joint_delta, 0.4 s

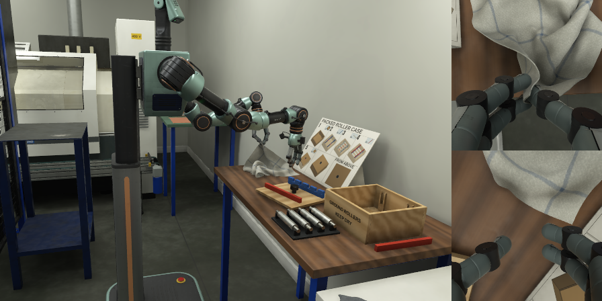R joints 51 -15 45 -6 -94 -25, 647 -74 77, 2 6 -100, 81 59 6, 30, tips 0 -24 145, 12 23 146, -12 23 146. L joints 34 3 83 27 -110 3, 588 163 126, 7 -40 -92, -99 10 -11, 0, tips 0 7 146, 12 -4 148, -12 -1 147. Torso joints 782. Base. Camera -133 -1488 525, 29 93 -24, 96 -29 3

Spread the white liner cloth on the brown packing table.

R501500498500501500499t500500500i500500500m500500500 L505479492482498489500t500485493i500512495m500510495 B504499513
